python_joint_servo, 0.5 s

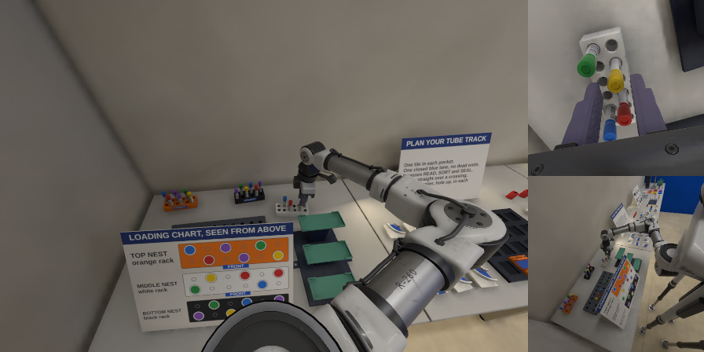R joints 60 97 -100 100 97 -78 -56, 746 -98 899, 0 2 -100, -100 -8 0, 28. Torso joints 666. Base. Camera 253 8 1464, 74 7 -67, 9 -100 0
arm.servo_j([1.056, 1.701, -1.743, 1.746, 1.685, -1.368, -0.985])
arm.gripper.move(0.028)
torso.move(0.666)
base.move(0.000, 0.000, 0.000)

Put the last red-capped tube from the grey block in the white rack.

arm.servo_j([1.002, 1.764, -1.691, 1.923, 1.725, -1.379, -0.757])
torso.move(0.667)
